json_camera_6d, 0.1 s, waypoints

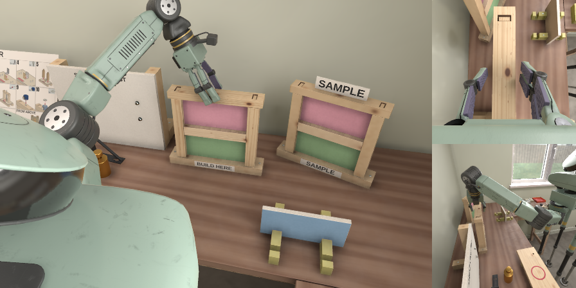R -6 -147 912, 50 75 44, -23 60 -76, 64. Base. Camera 708, -2 -79 -61
{"arm": {"position": [-0.006, -0.147, 0.912], "rotation": [0.835, -0.278, -0.474, -0.234, 0.601, -0.764], "gripper": 0.064}, "base": [0.000, 0.000, 0.000]}

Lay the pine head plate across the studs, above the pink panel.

{"arm": {"position": [-0.007, -0.165, 0.897], "rotation": [0.834, -0.288, -0.470, -0.222, 0.606, -0.764], "gripper": 0.064}, "base": [0.000, 0.000, 0.000]}
